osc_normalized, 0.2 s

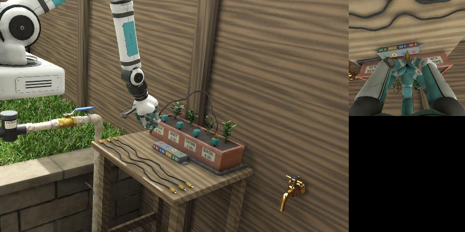R 612 15 941, 49 1 -87, 78 45 44, 12, tips 0 -16 147, 16 -4 147, 4 3 142, 13 -17 93, -6 -6 142. Camera -270 -1042 1432, 65 69 -31, 75 -66 10

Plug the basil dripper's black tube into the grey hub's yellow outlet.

[0.031, -0.102, -0.034, -0.080, -0.163, 0.113, 0.80, 0.000, 0.000, 0.000, 0.000, 0.000, 0.000, 0.000, 0.000, 0.000, 0.000, 0.000, 0.000, 0.000, 0.000, 0.000]
